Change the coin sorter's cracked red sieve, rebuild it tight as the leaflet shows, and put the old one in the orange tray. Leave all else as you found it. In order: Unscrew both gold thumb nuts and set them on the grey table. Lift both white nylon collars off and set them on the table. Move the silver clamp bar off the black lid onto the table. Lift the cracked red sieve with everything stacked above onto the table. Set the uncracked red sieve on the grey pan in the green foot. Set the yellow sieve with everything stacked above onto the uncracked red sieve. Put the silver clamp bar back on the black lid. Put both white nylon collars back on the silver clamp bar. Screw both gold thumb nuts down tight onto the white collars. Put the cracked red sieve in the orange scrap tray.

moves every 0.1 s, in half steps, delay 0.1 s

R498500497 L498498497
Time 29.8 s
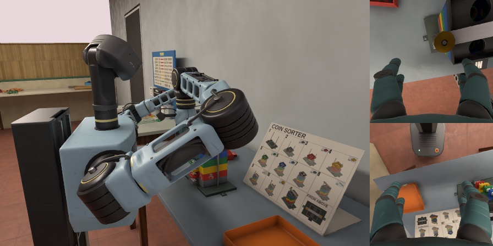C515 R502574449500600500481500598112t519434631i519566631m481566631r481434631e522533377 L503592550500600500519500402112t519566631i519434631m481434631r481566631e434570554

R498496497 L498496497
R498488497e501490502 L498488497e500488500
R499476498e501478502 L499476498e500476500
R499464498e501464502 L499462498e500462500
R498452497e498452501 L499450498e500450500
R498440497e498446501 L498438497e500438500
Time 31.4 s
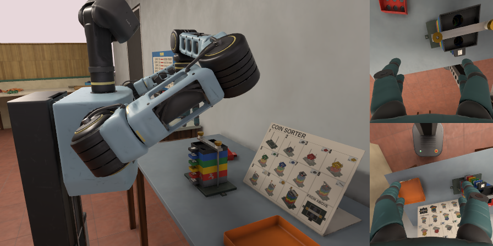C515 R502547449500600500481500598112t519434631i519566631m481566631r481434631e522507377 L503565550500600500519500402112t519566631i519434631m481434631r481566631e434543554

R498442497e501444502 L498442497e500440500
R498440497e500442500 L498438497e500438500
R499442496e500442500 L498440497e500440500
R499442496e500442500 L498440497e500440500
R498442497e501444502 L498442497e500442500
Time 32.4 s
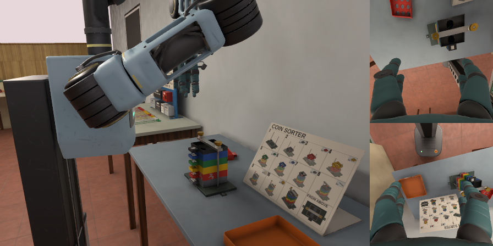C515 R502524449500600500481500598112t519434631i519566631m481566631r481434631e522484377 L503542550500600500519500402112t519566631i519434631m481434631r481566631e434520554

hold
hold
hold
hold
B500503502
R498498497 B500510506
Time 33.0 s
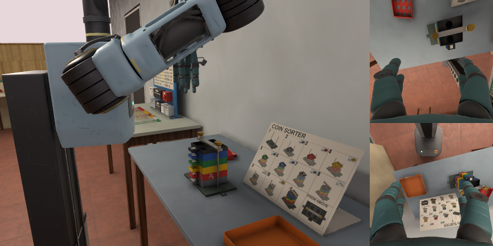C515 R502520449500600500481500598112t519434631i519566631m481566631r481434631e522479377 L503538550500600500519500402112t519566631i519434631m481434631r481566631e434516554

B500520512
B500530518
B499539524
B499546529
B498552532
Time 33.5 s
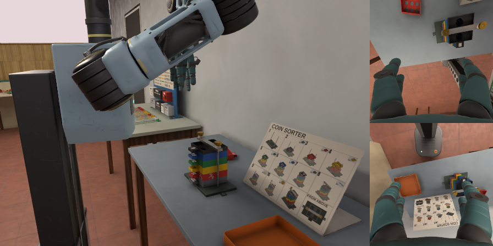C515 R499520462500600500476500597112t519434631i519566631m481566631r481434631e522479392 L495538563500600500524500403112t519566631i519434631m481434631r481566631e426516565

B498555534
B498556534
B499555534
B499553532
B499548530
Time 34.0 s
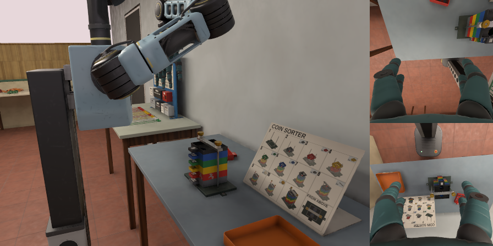C515 R486520498500600500465500594112t519434631i519566631m481566631r481434631e519479430 L471538598500600500535500406112t519566631i519434631m481434631r481566631e402516590

B499542526
B499534521
B499524515
B500513508
hold
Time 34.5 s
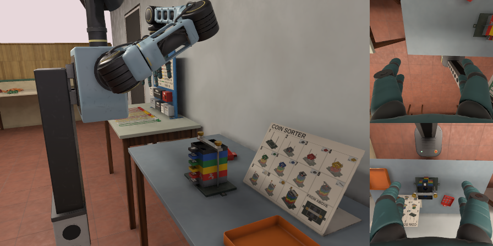C515 R475520522500600499457501590112t519434631i519566631m481566631r481434631e514479455 L451539620500600499543499410112t519566631i519434631m481434631r481566631e383516606

hold
hold
hold
hold
E499500
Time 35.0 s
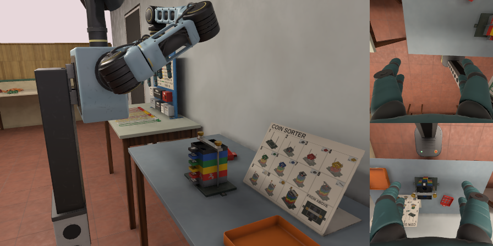C515 R475520522500600500457500590112t519434631i519566631m481566631r481434631e513479457 L451538620500600500543500410112t519566631i519434631m481434631r481566631e383516607

E484503
E456507
E421513
E391518
E376521
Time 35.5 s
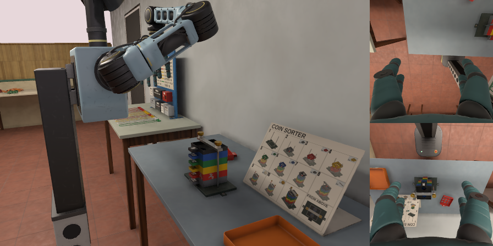C515 R475520522500600500457500590112t519434631i519566631m481566631r481434631e513479457 L450538620500600500543500410112t519566631i519434631m481434631r481566631e383516607

E380520
E403516
E438510
hold
hold
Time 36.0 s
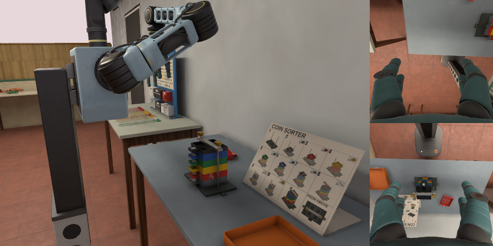C515 R475520523500600500457500590112t519434631i519566631m481566631r481434631e513479458 L450538621500600500543500410112t519566631i519434631m481434631r481566631e383516607

hold
hold
hold
hold
hold
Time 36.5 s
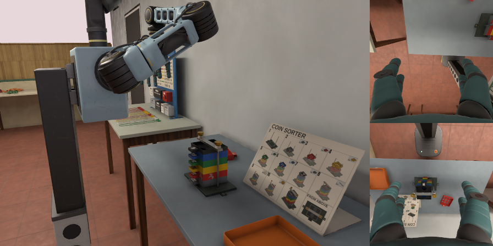C515 R475520523500600500457500590112t519434631i519566631m481566631r481434631e513479458 L450538621500600500543500410112t519566631i519434631m481434631r481566631e383516607

L501500494500502500500
L503504493498506499500
L507512490495510497500
L513520486492518494500e508516502
L522526482490526493500e510524503
L533532473487534489500e516532503
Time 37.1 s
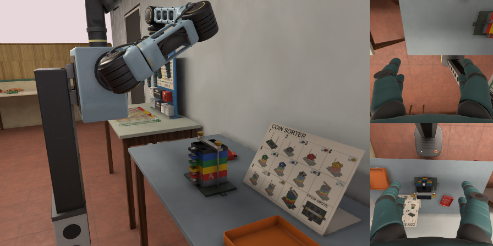C515 R475520522500600500457500590112t519434631i519566631m481566631r481434631e513479458 L451540620501600497539497408112t519566631i519434631m481434631r481566631e383516607

L545536466485542489500e524534505
L556540456485550486500e531536506
R500500496 L568540446485558484500e545534508
L578538433486566482500e553528510
L585532423487574481500e564520511
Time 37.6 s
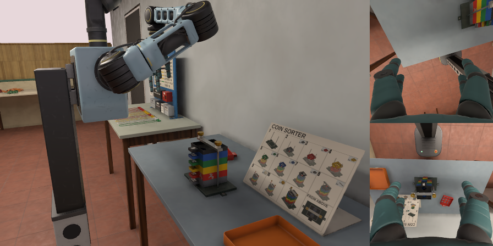C515 R475520522500600500457500590112t519434631i519566631m481566631r481434631e513479458 L461548613506599487510486401112t519566631i519434631m481434631r481566631e388523608

L590526414492580480500e573512510
L591520408496582480500e575502509
L589514407502584481500e575486509
L581508410506584483500e576472508
L571504416511582485500e573458506
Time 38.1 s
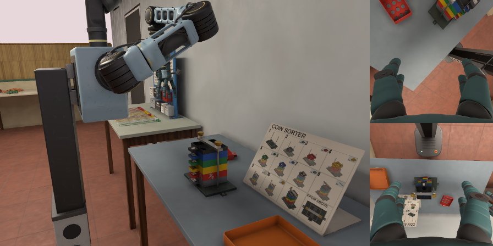C515 R475520522500600500457500590112t519434631i519566631m481566631r481434631e513479458 L479553597507597478456483412112t519566631i519434631m481434631r481566631e402525610

L560502427514578489500e570450502
L546502440520574492500e564440500
L537500456520566494500e555440497
Re500498500 L527500471523558498500e545438495
L519498483522548500500e535438492
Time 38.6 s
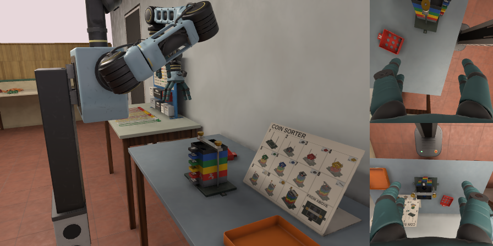C515 R475520522500600500457500590112t519434631i519566631m481566631r481434631e513479458 L491555583503599485415495447112t519566631i519434631m481434631r481566631e416515610

L513498491520538501500e528446491
L508498497517530501500e520452492
L504496502513522502500
L501498503509514500500
L500498500
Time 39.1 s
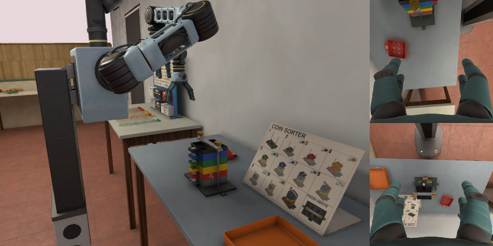C515 R475520522500600500457500590112t519434631i519566631m481566631r481434631e513479458 L494555582500600498404499472112t519566631i519434631m481434631r481566631e422505609

L499498497503502499500
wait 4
L498498495
hold
hold
L498498495
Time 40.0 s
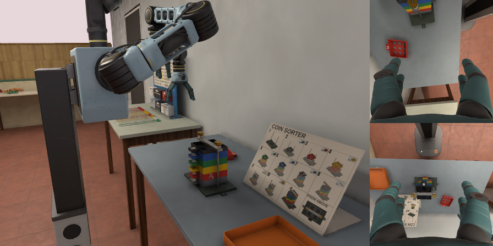C515 R475520522500600500457500590112t519434631i519566631m481566631r481434631e513479458 L494555582500600500403500475112t519566631i519434631m481434631r481566631e422504609

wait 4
R501500503504502500500
R506504516513508500500
R511508536525516499500
R520510556538522498500
R527506577553528501500
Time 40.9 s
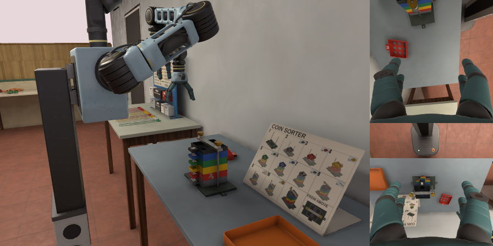C515 R476521525500600505460495592112t519434631i519566631m481566631r481434631e513479457 L494554582500600500403500475112t519566631i519434631m481434631r481566631e422504609

R535498594565532502500
R539486609579534507500
R540470617591532510500
R537448617601524515500
R529424607609514517500e529538454
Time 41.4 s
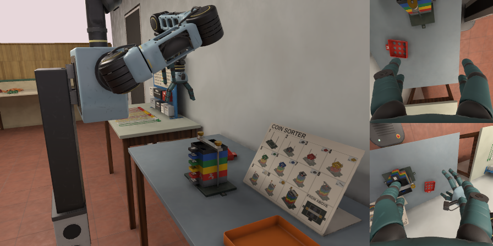C515 R483520546503588547481455587112t519434631i519566631m481566631r481434631e517483453 L494554582500600500403500475112t519566631i519434631m481434631r481566631e422504609

R518402586614500517500e526534446
R496392556611482513500e522528440
R468390520606464511500e521530437
R455394487594446503500e518530435
R460402459582436491500e515530432
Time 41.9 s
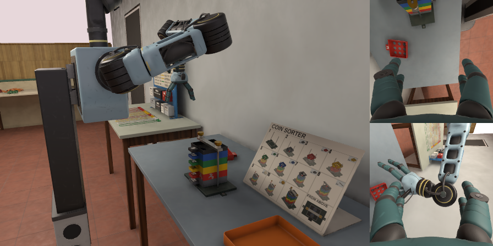C515 R485501564495534594489406533112t519434631i519566631m481566631r481434631e521489444 L494554582500600500403500475112t519566631i519434631m481434631r481566631e422504609

R475426437565432476500e511530430
R489472417544430463500e507528430
R499532404517430451500e504528431
R518592393488436441500e501530434
R543646387461446433500e499530437
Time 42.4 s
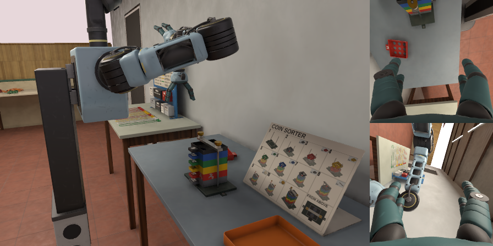C515 R479488553454498589472406483112t519434631i519566631m481566631r481434631e523493430 L494554582500600500403500475112t519566631i519434631m481434631r481566631e422504609

R576682379437462428500e495526440
R611702369419478428500e492522443
R643702358408496429500e490520446
R665686346403512434500e488514452
R673660337401524437500e488512456
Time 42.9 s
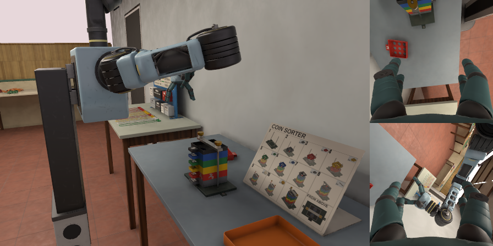C515 R494523529444552565435424504112t519434631i519566631m481566631r481434631e522499416 L494555582500600500403500475112t519566631i519434631m481434631r481566631e422504609

R671630333405534443500e489510464
R657600334412538447500e490508471
R639572345422540454500e490504475
R615548362435538460500e492506480
R589530383447534468500e493504486
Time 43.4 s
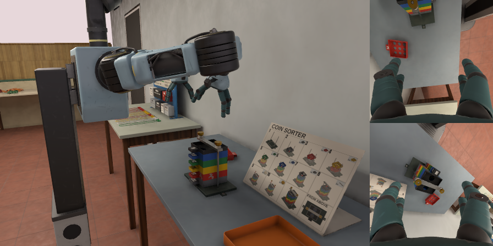C515 R528550496481595525421470553112t519434631i519566631m481566631r481434631e519502407 L494554582500600500403500475112t519566631i519434631m481434631r481566631e422504609

R565516411461526475500e495502491 L498498499
R539508441473518483500e499502497
R519502469485510490500
hold
hold
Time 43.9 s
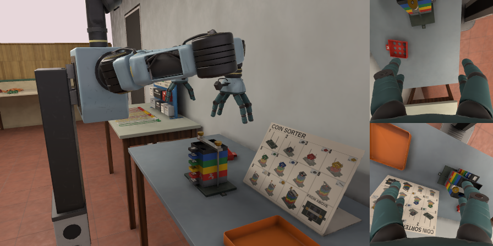C515 R542555478499600502429498571112t519434631i519566631m481566631r481434631e518503404 L494554582500600500403500475112t519566631i519434631m481434631r481566631e422504609

hold
hold
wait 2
R496498498
R495498497
hold
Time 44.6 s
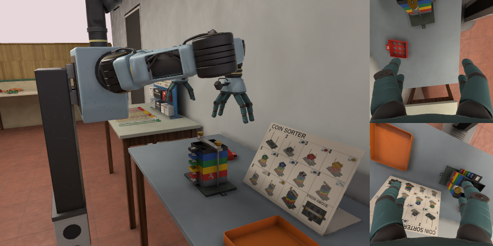C515 R542554478500600500430500571112t519434631i519566631m481566631r481434631e518503405 L494554582500600500403500475112t519566631i519434631m481434631r481566631e422504609

hold
hold
hold
R497502505500506500500t500512500i500488500m500488500r500512500 L502502492500506500500t500488500i500512500m500512500r500488500
R496504513500510500500 L507504486500510500500
R493506523500514500500t500511500i500489500m500489500r500511500 L512506479500514500500t500489500i500511500m500511500r500489500
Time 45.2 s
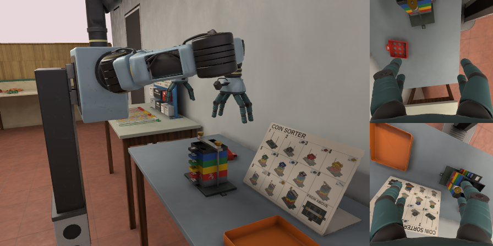C515 R542555478500600500431500572105t519440632i519561632m481561632r481439632e518503405 L494555581500600500403500476105t519560632i519439632m481439632r481561632e422504609

R490510531500516500500t500510499i500490499m500490499r500510499 L517508475500516500500t500489499i500510499m500510499r500490499
R489512537500516500500t500511500i500489500m500489500r500511500 L520512467500516500500t500489500i500511500m500511500r500489500e534496490
R486514542500516500500t500511500i500489500m500489500r500511500 L524514463500516500500t500489500i500511500m500511500r500489500e537492487
R487514545501516498500t500512500i500488500m500488500r500512500 L525514461500516500500t500488500i500512500m500512500r500488500e540498486
R486514547501516498500t500512500i500489500m500489500r500511500 L526514459500516500500t500488500i500511500m500511500r500489500e541498484
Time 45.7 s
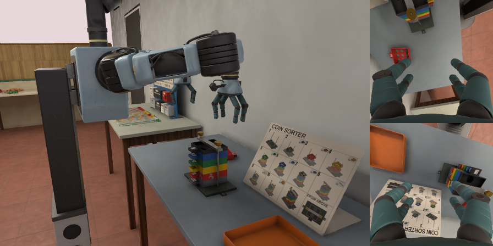C515 R540557485500600500439500579072t519457631i519545631m481545631r481455631e520503410 L499557575500600500401500486072t519543631i519455631m481455631r481545631e428504607

R486514549501516498500t500512500i500489500m500489500r500511500 L527516457500518500500t500488500i500511500m500511500r500489500e541502484
R486516549500516500500t500505500i500489500m500489500r500511500 L527516457501518498500t500495500i500511500m500511500r500489500
R486516549502516501500t500505500i500495500m500495500r500505500 L526516459501516498500t500495500i500505500m500505500r500495500
R486516549502516501500i500495500m500495500r500505500 L526516459500516500500t500498500i500505500m500505500r500495500
R486514547501516498500t500510498i500488497m500488497r500512497 L526516459498516499500t500491499i500511498m500511498r500489498
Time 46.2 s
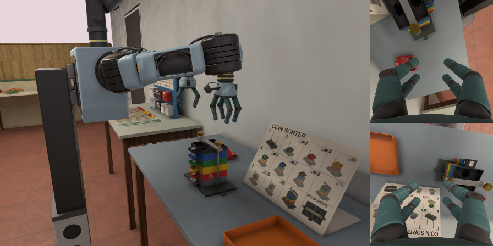C515 R538560495500600499449500586046t519469631i519532631m481532631r481468631e523503419 L504560567500600501400500498046t519530631i519468631m481468631r481532631e436504604

R486514547501516498500t500501500i500498500m500498500r500502500 L525516457498516499500t500499500i500502500m500502500r500498500
R486516547501516498500 L525516457499516497500
R486516549502516501500i500504501m500504501r500496501 L525516457501516498500
R486516549502516501500 L527516457500516500500i500498500m500498500r500502500
R486516547500516500500 L528516460500516500500
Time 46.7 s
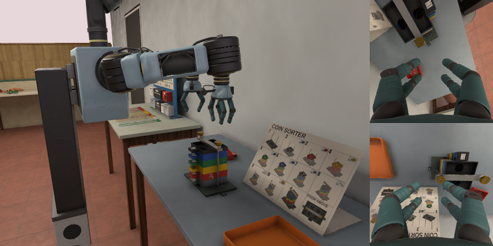C515 R536564505500600500459500591041t519471631i519529631m481529631r481471631e525504428 L510564559500600500400500510041t519528631i519471631m481471631r481529631e444505599

R487520545501514498500 L525518461500514500500
R486522542501512498500 L524522463501512498500
R488526534 L516526470
R491528524 L510530478
R494528513 L506528487
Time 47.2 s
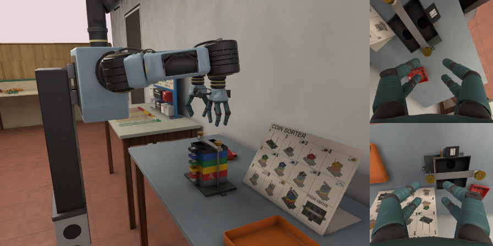C515 R533568513500600499467500594042t519471631i519529631m481529631r481471631e526505437 L516568552499600501402499518042t519529631i519471631m481471631r481529631e451507594

R496526505 L501526494
R497518501 L499516497
hold
hold
hold
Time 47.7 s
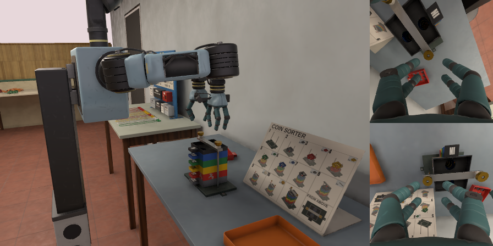C515 R533572515500600500467500594042t519471631i519529631m481529631r481471631e526507439 L516572551500600501402500518042t519529631i519471631m481471631r481529631e453509593

hold
hold
hold
L497500501
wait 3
R512526494500502500500 L505528504500504500500
R525554490500504500500 L511556510498506499500
R530576488500506500500 L515576511498508499500
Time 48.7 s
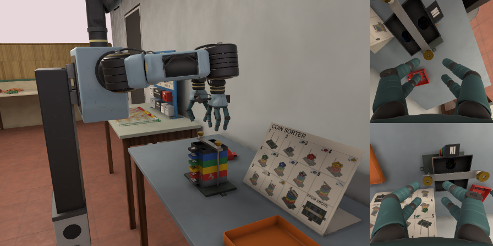C515 R534574514500600500467500594042t519471631i519529631m481529631r481471631e526508439 L517574551500600500402500519042t519529631i519471631m481471631r481529631e453509593

R527578491500506500500 L513578511
R516568494500508500500 L506568505500506500500
R506554496t500506500i500494500m500494500r500506500 L502554501500506500500t500494500i500506500m500506500r500494500
R499536497t500512500i500488500m500488500r500512500 L496534498t500488500i500512500m500512500r500488500
Rt500512500i500488500m500488500r500512500 Lt500488500i500512500m500512500r500488500
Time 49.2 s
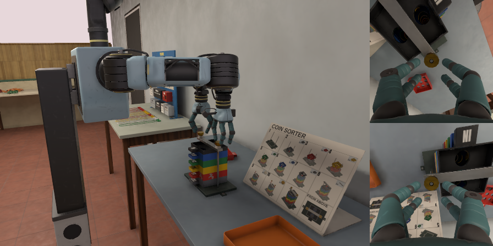C515 R539588513500600499471500596037t519474631i519527631m481527631r481473631e526514440 L519588553499600500403499523037t519526631i519473631m481473631r481527631e454516592

Rt500503500i500497500m500497500r500503500 Lt500494500i500511500m500511500r500489500
R498500499501502498500t500510496i500483494m500484494r500516494 L498500499t500500499i500499500m500505500r500495500
Rt500524487i500463479m500466480r500534480 Lt500492497i500512496m500509497r500491497
R498500499500500500500t500535478i500450461m500454463r500546463 Lt500477490i500533484m500528485r500472485
Rt500534478i500451461m500466470r500534470 Lt500465480i500548466m500542467r500458467
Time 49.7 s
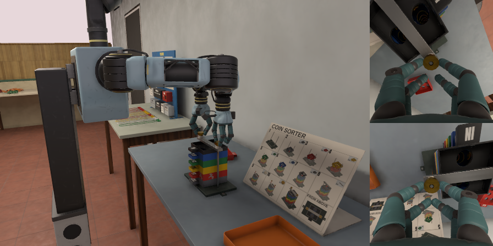C515 R539590513500600500472500596022t519482630i519520631m481505626r481495626e526515440 L519590553499600500403500524025t519520631i519479631m481487630r481513630e455517591

R497498501500492500500t500535478i500450459m500467471r500533471 L496498500501494498500t500462476i500551459m500538465r500461465
R493498505500460500500e499494506 L491498500501462498500m500535468r500465468
R490498511500420500500t499535479e499494515 L485498499500422500500e496494505
R486498515500388500500 L481498498500390500500
R481498516500372500500 L479498497500374500500t500464478i500550459
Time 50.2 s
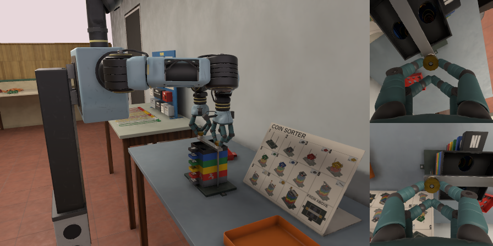C515 R538590514500600500450500587021t520482630i519520631m481505625r481495625e526515440 L518590553500600500400500500020t518517630i519481631m481495626r481505626e454517592

R479498512500368500500 L479498492500368500500
R476498508500368500500 L479498488500366500500
R475498506500368500500 L483498485499366502500
R475498501500368500500 L486496482500368500500
R475498497500368500500 L489496481500368500500
